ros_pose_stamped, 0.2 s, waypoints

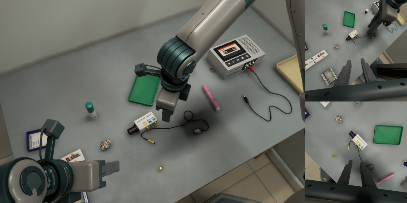R 468 -300 937, -1 -1 -100, -12 -99 1, 28. L 581 -75 1028, -25 -43 -87, -92 -16 35, 34. Camera 459 63 1596, 8 -51 -86, -98 -22 3
right_pose: {position: {x: 0.4679, y: -0.2995, z: 0.9374}, orientation: {x: 0.998, y: -0.061, z: -0.004, w: 0.006}}
right_gripper: {position: 0.0276}
left_pose: {position: {x: 0.5808, y: -0.0745, z: 1.0279}, orientation: {x: 0.760, y: -0.596, z: 0.035, w: 0.257}}
left_gripper: {position: 0.0342}

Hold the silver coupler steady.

right_pose: {position: {x: 0.4834, y: -0.2707, z: 0.8972}, orientation: {x: 0.997, y: -0.074, z: 0.003, w: 0.000}}
left_pose: {position: {x: 0.5681, y: -0.0989, z: 1.0222}, orientation: {x: 0.840, y: -0.446, z: -0.014, w: 0.309}}
